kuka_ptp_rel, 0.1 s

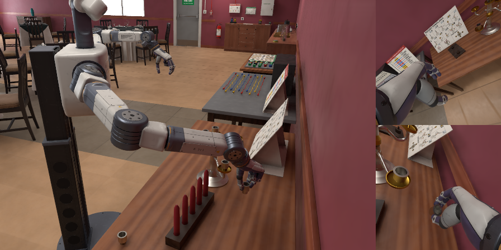R joints 64 66 -77 68 105 -44 -35, 611 -486 155, 0 -1 -100, 91 42 0, 22, tips 15 27 124, 24 65 125, 6 64 125, -11 43 56, -22 41 51. L joints 39 104 -33 120 106 -54 -4, 429 400 373, 0 0 -100, -91 42 0, 55, tips 15 -12 125, 24 -82 125, 6 -82 126, -10 -40 66, -21 -39 59. Torso joints 720. Base. Camera 223 -1291 769, 19 90 -40, 98 -20 2

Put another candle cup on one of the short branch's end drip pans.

R: PTP_REL {A1 0.99, A2 -0.95, A3 0.87, A4 0.30, A5 0.54, A6 -2.88, A7 -2.85}
R: GRIP(7.7)
